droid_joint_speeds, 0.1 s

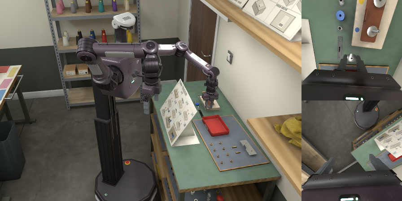R joints -1 146 17 104 -84 57 117, 396 -349 497, 0 0 -100, 0 100 0, 110. L joints 83 47 -108 65 -67 5 52, 547 376 66, -1 0 -100, 85 53 -1, 28. Torso joints 843. Base. Camera 830 -1355 1238, -33 77 -55, 92 39 -1

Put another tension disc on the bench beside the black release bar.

[0.02, -0.01, -0.01, 0.01, -0.01, 0.00, 0.00, 0.00, -0.28, -0.12, 0.00, -0.22, 0.31, -0.01, -0.09, 0.85, 0.001, 0.000, 0.000, 0.00]
